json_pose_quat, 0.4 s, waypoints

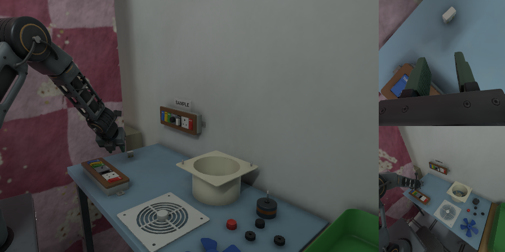R 480 346 888, 38 52 -76, 85 -52 6, 39. Base. Camera 207 -607 1242, 52 81 -27, 84 -55 -1
{"arm": {"position": [0.480, 0.346, 0.888], "rotation": [0.143, -0.816, -0.466, -0.312], "gripper": 0.039}, "base": [0.000, 0.000, 0.000]}

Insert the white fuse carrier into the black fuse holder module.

{"arm": {"position": [0.525, 0.388, 0.888], "rotation": [0.060, -0.894, -0.262, -0.359]}}
